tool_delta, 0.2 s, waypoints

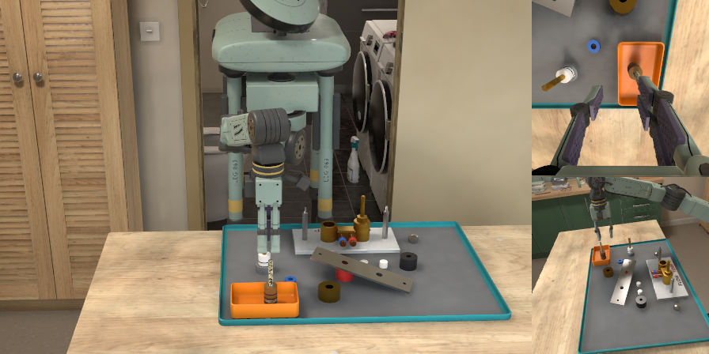R 2 733 1438, 0 100 -1, 3 -1 -100, 46. Base. Camera 879, 0 38 92, 100 0 0

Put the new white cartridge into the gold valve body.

R492420499500500499500 B500501500
